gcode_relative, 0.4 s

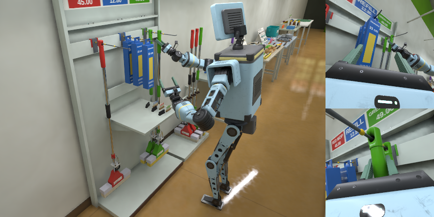R 685 -22 565, 76 24 60, 30 -95 0, 34. L 392 297 376, 70 -39 60, -50 -87 1, 92. Base. Camera -428 1615 961, 48 -74 -46, -84 -54 0

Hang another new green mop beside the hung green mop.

T1 G91 G1 X3.9 Y-1.0 Z-1.8 A0.0 B0.0 C0.0 S0.3
